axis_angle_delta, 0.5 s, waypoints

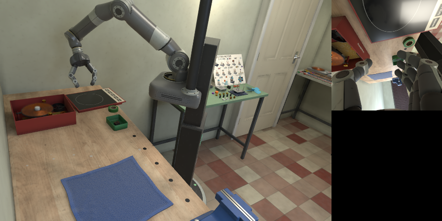R 558 122 1047, -45 31 -83, -74 -66 15, 68, tips 0 -52 176, 30 35 178, 0 39 178, -30 35 178. Base. Camera -201 1317 1615, 19 -87 -46, -96 -27 12

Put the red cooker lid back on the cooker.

position: -4.0 -7.6 -1.5; rotation: 1.00 -0.04 0.07 23.0; gripper: 3.9; thumb: 0.0 1.6 0.0; index: 0.0 -0.8 0.0; middle: 0.0 -1.1 0.0; ring: 0.0 -0.8 0.0
base: 0.0 0.0 0.0
